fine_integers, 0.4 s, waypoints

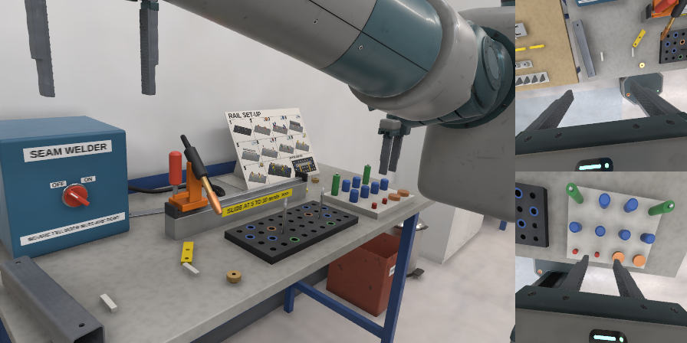R 404 -408 136, 0 0 -100, -1 -100 0, 55. L 419 509 399, 0 0 -100, 0 -100 0, 128. Base. Camera -98 726 444, 67 -69 -28, -71 -71 6
40376,-40795,13600,-31377,87,-14,5533,41898,50879,39895,31397,11,-31,12800,0,0,0

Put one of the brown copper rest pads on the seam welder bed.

39103,-46027,7000,-31427,-2,28,5533,41890,50933,39895,31415,15,-16,12800,50,-93,9
